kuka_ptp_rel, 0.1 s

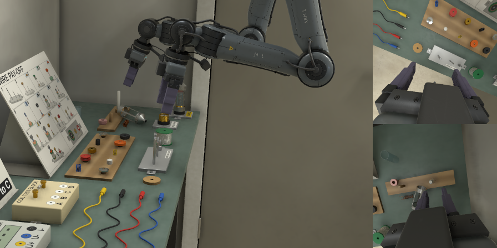R joints 3 -2 5 93 0 -78 -5, 517 -268 129, 32 0 -95, 0 -100 0, 34. L joints -25 6 -2 130 3 -94 16, 323 261 196, 19 5 -98, 25 -97 0, 94. Torso joints 561. Base. Camera 138 1917 641, 7 -96 -29, -99 -9 6

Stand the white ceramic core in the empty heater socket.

R: PTP_REL {A1 0.96, A2 -0.33, A3 0.21, A4 -1.58, A5 -0.17, A6 1.71, A7 0.01}
L: PTP_REL {A1 -0.05, A2 -0.01, A3 0.03, A4 0.03, A5 0.00, A6 0.01, A7 -0.03}
